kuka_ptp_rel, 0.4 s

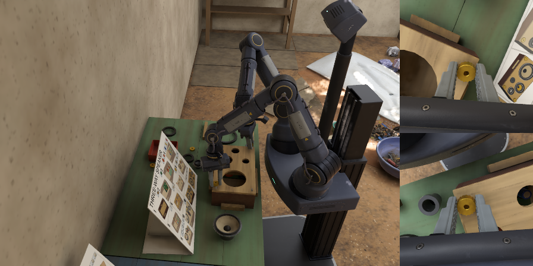R joints 38 33 69 136 -43 60 -89, 245 -124 120, -20 10 -97, 44 90 0, 24. L joints -54 49 -44 98 1 54 113, 448 100 121, -2 23 -97, 99 11 0, 24. Torso joints 530. Base. Camera 655 1145 1209, -10 -78 -61, -99 13 1

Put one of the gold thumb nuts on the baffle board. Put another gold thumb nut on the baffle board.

R: PTP_REL {A1 -6.68, A2 -5.34, A3 -1.02, A4 4.92, A5 -5.64, A6 -4.30, A7 9.88}
R: GRIP(0.0)
L: PTP_REL {A1 5.57, A2 -5.72, A3 3.41, A4 3.49, A5 3.79, A6 -5.03, A7 -6.10}
L: GRIP(0.0)
